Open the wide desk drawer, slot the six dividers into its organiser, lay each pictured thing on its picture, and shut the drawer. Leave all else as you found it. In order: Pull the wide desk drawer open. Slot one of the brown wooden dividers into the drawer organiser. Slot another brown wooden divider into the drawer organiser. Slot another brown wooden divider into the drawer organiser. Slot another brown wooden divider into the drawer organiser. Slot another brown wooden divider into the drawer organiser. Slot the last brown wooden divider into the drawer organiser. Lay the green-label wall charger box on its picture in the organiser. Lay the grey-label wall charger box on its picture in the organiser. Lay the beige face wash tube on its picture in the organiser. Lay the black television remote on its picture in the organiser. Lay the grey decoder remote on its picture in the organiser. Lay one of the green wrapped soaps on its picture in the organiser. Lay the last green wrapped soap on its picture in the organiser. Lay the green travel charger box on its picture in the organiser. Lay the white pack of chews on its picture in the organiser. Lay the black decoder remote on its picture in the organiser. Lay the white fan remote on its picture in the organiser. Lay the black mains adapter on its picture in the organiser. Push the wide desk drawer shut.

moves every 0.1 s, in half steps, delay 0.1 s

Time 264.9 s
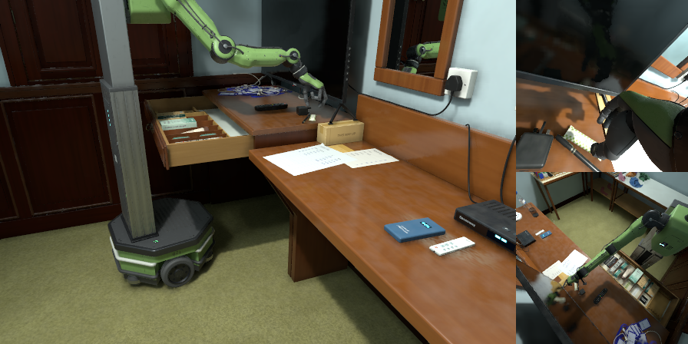C524 R564591644502600504598499479036t515521625i524572625m506573626r490540566e469532626

R500538493505502496500
R499542497504500498500
R500536500503500499500
R500524500503500499500
R502512501
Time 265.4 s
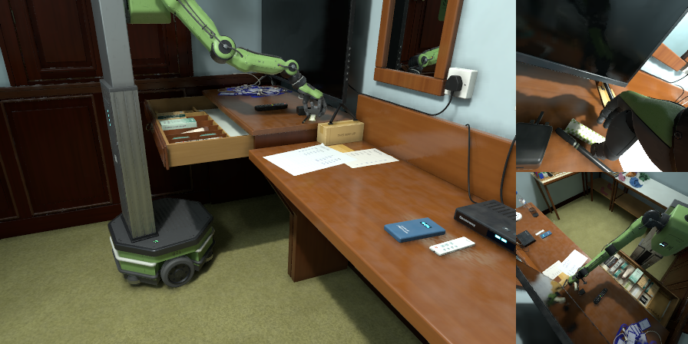C524 R564600643505600508598497478036t515521625i524572625m506573626r490540566e469532627

R503506499
R508502498
R510500499
R510498499
R506500497
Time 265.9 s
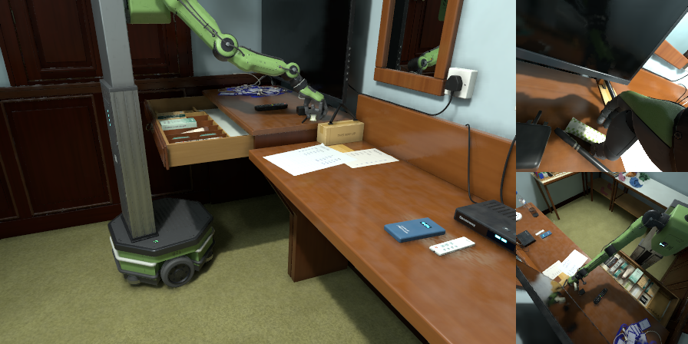C524 R566602643506599509598496478036t515522625i524572625m506573626r490540566e471530628

R502504497
R498506499
R497506501
hold
hold
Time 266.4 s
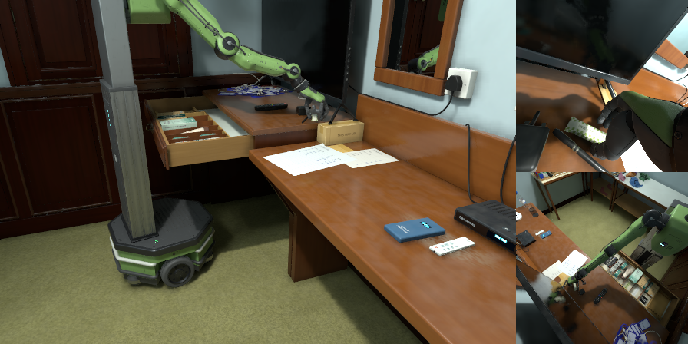C524 R566603642505599509598497478036t515522625i524572625m506573626r490540566e472529629

hold
R500500500
R499504502
R499508502503500499500
R499512502
R500500500500500500500
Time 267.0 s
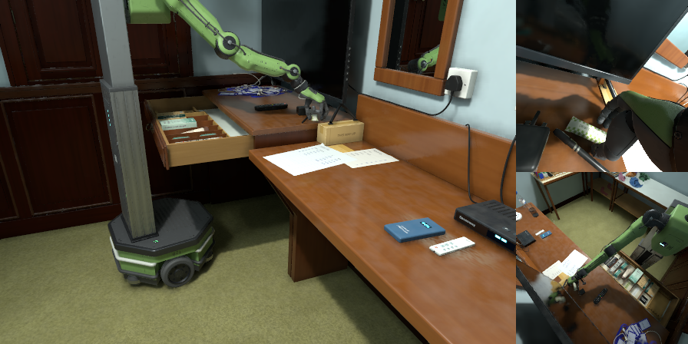C524 R567603643506599509597496478036t514521624i524572625m506573626r490540566e473528630

hold
hold
hold
hold
hold
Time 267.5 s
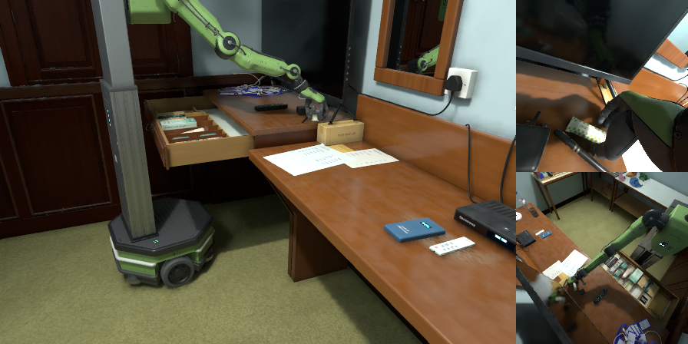C524 R567603643506599509598496478036t515521625i524572625m506573626r490540566e473528629

Rt500503500i500498500m500497500
Rt500506500i500496500m500494500
hold
Rt500505500i500496501m500494500
Rt500500499i500496501m500499500
Ri500495500
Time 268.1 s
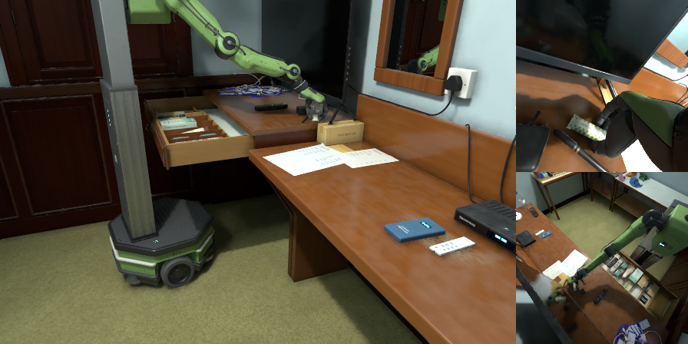C524 R567603643506599509598496478027t515525625i524568626m506567626r490540566e473529629

Ri500493499m500500499
Rt500501500i500498499m500498499
Rt500507499i500497499m500496499r500500499
Rt501512498i499496499m500494499r500500497
Rt501513497m500494498
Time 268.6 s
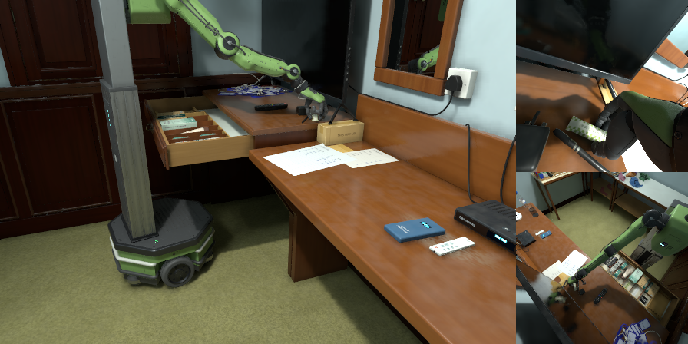C524 R567603643506599509598496478025t515525624i524564625m507566625r490540566e473529629

Ri499495499r500500497
Rt501510498r500500497
Rt501506499i500497499m499497499
Rr500501497
hold
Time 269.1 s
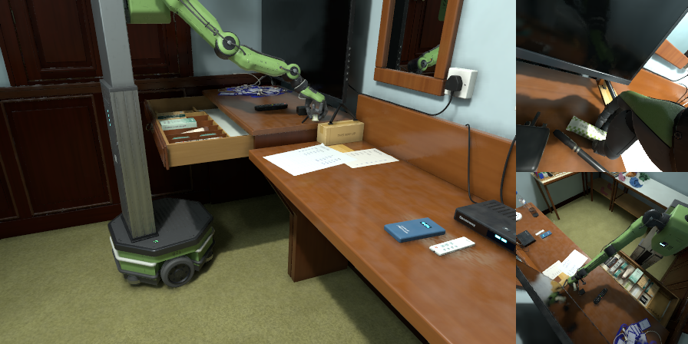C524 R567603643506599509598496478021t515527624i524562625m506564625r490540561e473529629

R498494499
R498478499
R497458498497502501500
R492442498495502501500t500507499i499497499m500497499
R480442498499510506500
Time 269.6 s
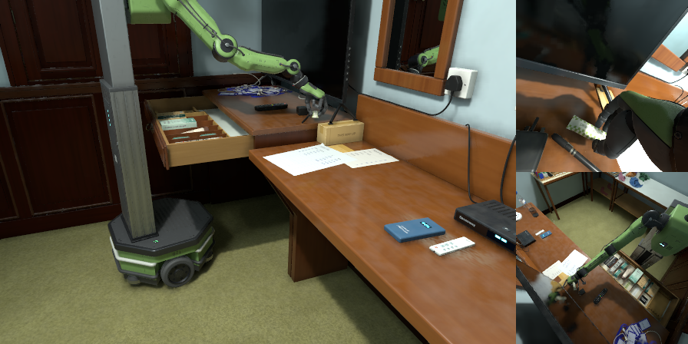C524 R566595642506600507597496477020t515528624i524562625m506564625r490541559e469532626

R468450495504522509500t501509498i499495499m500496499r500501499
R460470493511534513500t501510498i500494499m500495499r500501498
R456490493514542515500
R454500492515546518500
R452502491513548517500t501511497i499493498m500494498r500501499
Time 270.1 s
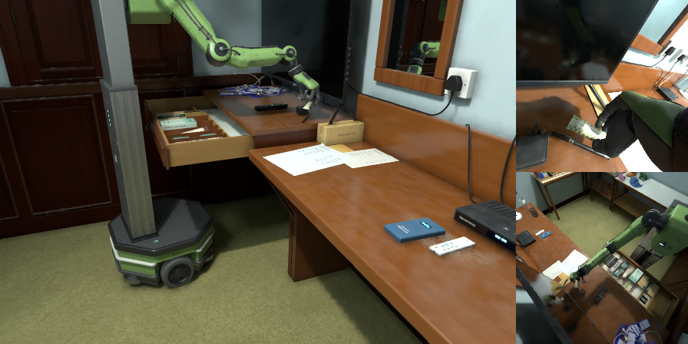C524 R557588641498599514588508453019t515528624i524562626m506563625r490542557e465534621

R450498490513550514500
R452498488509550512500
R450496487507550511500
R448494486505550512500
R446492485503552511500
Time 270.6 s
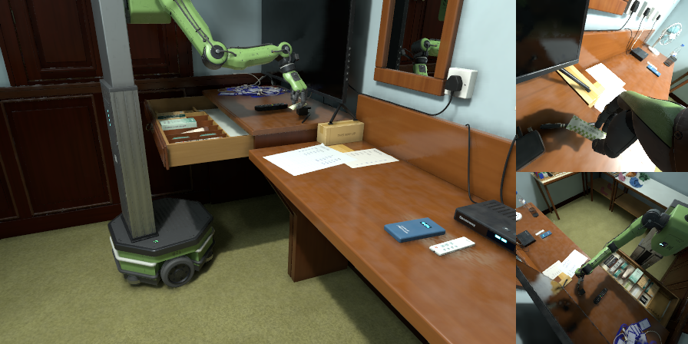C524 R544588638496597525557523421019t515528624i524561625m506563625r490543556e462537619

R449490484501550510500
R457492486499542506500
R469494489500530504500
R482496494498516503500
R494498499499506502500
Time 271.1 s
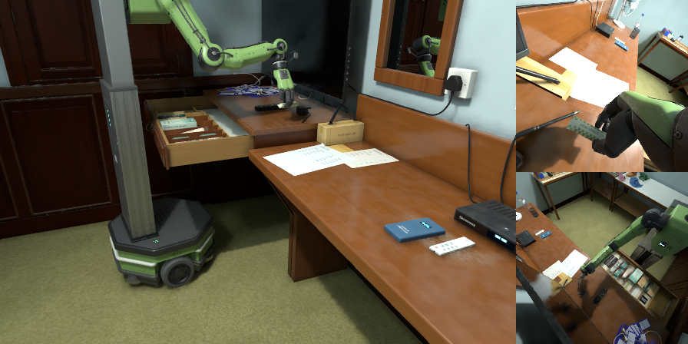C524 R533586634500597526524525406019t515528624i524561625m506563625r490543556e458538617

hold
hold
hold
B495500506
B485500517
B471499532
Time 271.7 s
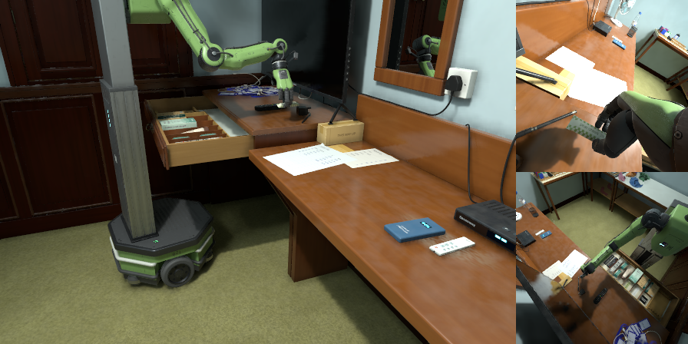C524 R533586635499597526523525406019t515528624i524561625m506563625r490543556e458538617

B459498545
R493494500 B449498556
B441497563
R500498500500500500500 B436496570
R500500500 B434496575
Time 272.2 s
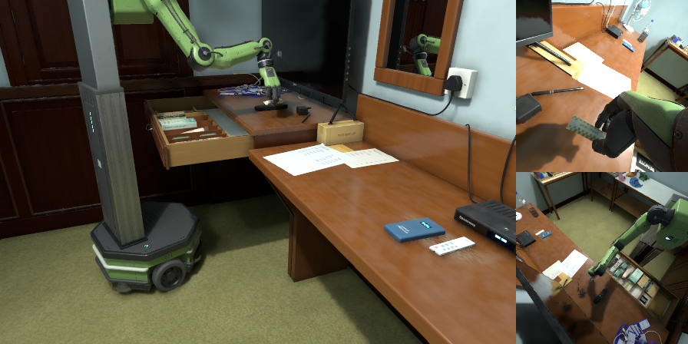C524 R516586650495597526539526411019t515528624i524561625m506563625r490543556e446538619

B435496573
B438496569
B444497563
B453497552
R502502501 B465498540
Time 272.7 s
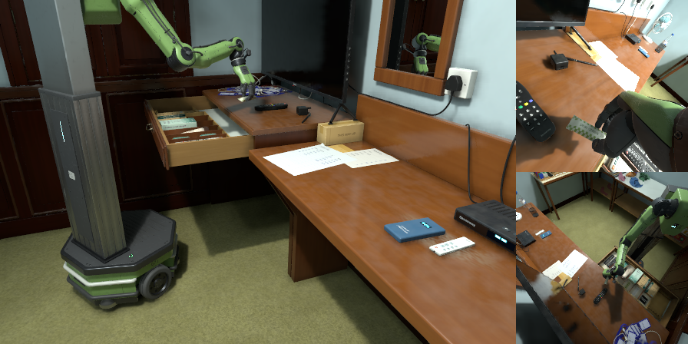C524 R487585666488597523560526424019t515528624i524561625m506563625r490543556e427538619

R503502502 B476499526
B489499511
R503502502 B499499509
B505500519
B507500537
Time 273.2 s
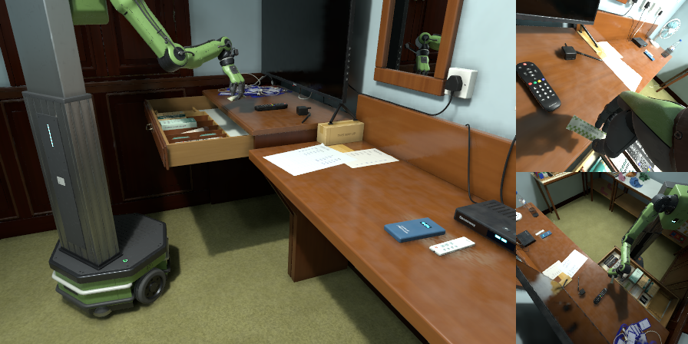C524 R477585669487597522566525430019t515528624i524561625m506563625r490543556e422538617

B508500552
R496498502 B510500563
B511500570
R499500502 B512500576
B512501578
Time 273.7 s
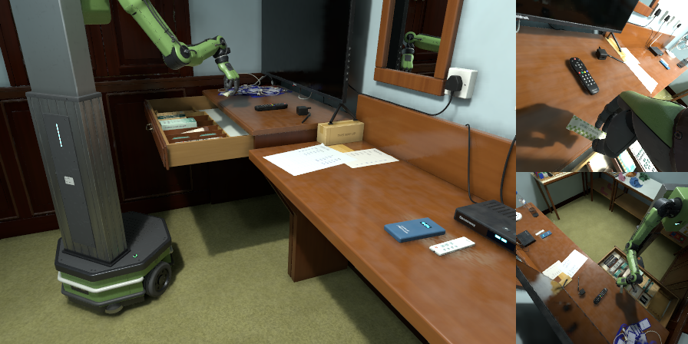C524 R467585699483597520578526443019t515528624i524561625m506563625r490543556e421538638

B513501578
B512500574
B511500566
B509500556
B508500543
